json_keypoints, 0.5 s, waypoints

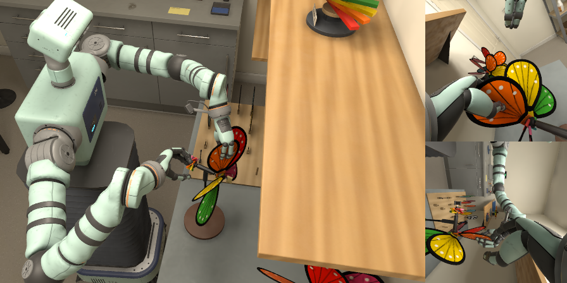R 415 -284 1281, 70 22 -67, -8 97 23, 26, tips 13 20 104, 20 59 106, 5 58 105. L 509 -170 1205, 5 -12 -99, -47 87 -13, 0, tips 15 -33 103, 21 -42 106, 5 -41 105. Base. Camera 480 -810 1994, -1 66 -75, 100 5 3
{"right": {"points": [330.0, -310.6, 1362.0, 416.5, -306.0, 1275.8, 412.7, -261.9, 1286.4], "thumb": [12.7, 20.3, 104.3], "index": [19.9, 58.5, 105.5], "middle": [5.4, 58.3, 104.8]}, "left": {"points": [503.9, -156.0, 1324.0, 504.8, -161.6, 1203.7, 514.1, -179.1, 1206.2], "thumb": [14.7, -33.2, 103.3], "index": [20.5, -42.0, 105.5], "middle": [5.4, -41.0, 105.2]}, "base": [0.0, 0.0, 0.000]}

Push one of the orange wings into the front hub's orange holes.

{"right": {"points": [331.2, -310.6, 1362.0, 417.6, -306.1, 1275.8, 413.8, -261.9, 1286.4], "thumb": [12.8, 20.1, 104.3], "index": [19.9, 58.2, 105.1], "middle": [5.3, 58.5, 104.9]}, "left": {"points": [518.8, -118.9, 1319.5, 512.1, -143.7, 1201.8, 522.1, -161.0, 1206.6], "thumb": [23.3, -79.2, 61.2], "index": [9.3, -13.4, 85.6], "middle": [1.4, -15.1, 83.2]}, "base": [-0.1, 0.0, 0.000]}
